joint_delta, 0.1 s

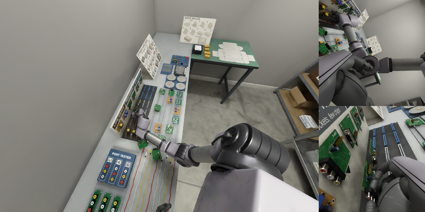R joints 10 -3 72 -39 -42 123, 605 -299 24, 73 25 -63, 14 -96 -23, 10, tips 15 29 108, 22 63 109, 5 44 67, -12 41 60, -27 39 54. L joints -52 23 141 109 -74 12, 65 53 235, -60 -77 22, -75 64 19, 96, tips 15 12 123, 26 -105 124, 5 -106 125, -16 -106 122, -40 -102 103. Torso joints 563. Base. Head -57 57. Camera 198 -59 805, 29 -46 -84, -84 -54 0

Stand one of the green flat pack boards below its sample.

R478505529512496490501t500499500i500501500m500500506r500499505l500499503 L499499500500499500500t500500500 B500500500
